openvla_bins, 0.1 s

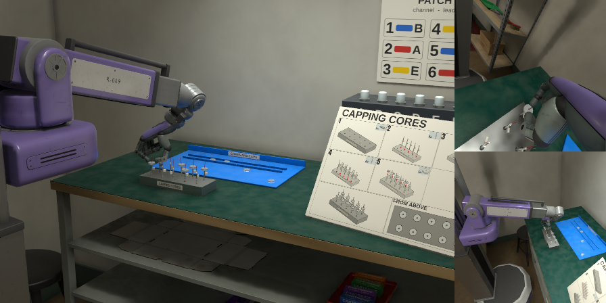R -223 37 1711, -3 99 15, -100 -5 9, 0, tips 18 33 104, 19 61 104, 7 33 71, -8 28 65, -17 30 57. Base. Camera 1341, 0 -97 -26

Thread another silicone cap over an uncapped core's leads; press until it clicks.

127 130 128 128 128 128 0 128 128 128 128 128 128 128 128 128 128 128 128 128 128 128 128 128 128
